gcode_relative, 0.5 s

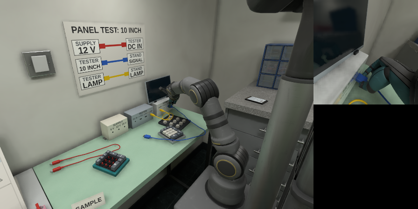R 552 -271 47, 45 1 -89, 3 -100 0, 6, tips 8 26 104, 13 52 105, 6 37 53. Base. Camera -71 523 481, 63 -67 -39, -73 -68 -2

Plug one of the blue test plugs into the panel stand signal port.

G91 G1 X-5.9 Y-2.5 Z1.1 A0.0 B0.0 C0.0 S0.0
